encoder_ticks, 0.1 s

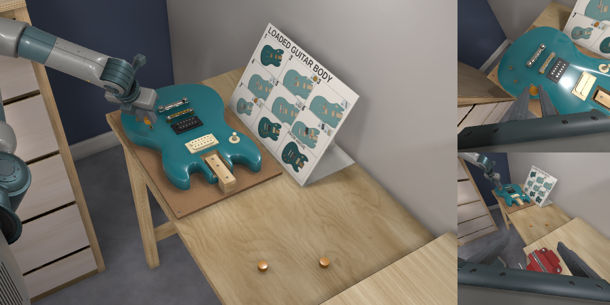R joints 75 37 -37 114 -79 86 -1, 550 -69 369, 14 73 -67, 98 -21 -3, 128. L joints 57 117 -75 126 -117 68 92, 295 721 121, 16 43 -89, 94 -33 0, 24. Torso joints 696. Base. Camera 491 -439 1101, 2 72 -70, 100 -4 -1
2902,2466,1622,3350,1144,3030,2034,128,2699,3377,1192,3485,721,2820,3098,24,696,0,0,2048

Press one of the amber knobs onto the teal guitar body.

2902,2466,1622,3350,1144,3031,2034,128,2694,3373,1146,3481,683,2787,3122,14,696,0,0,2048
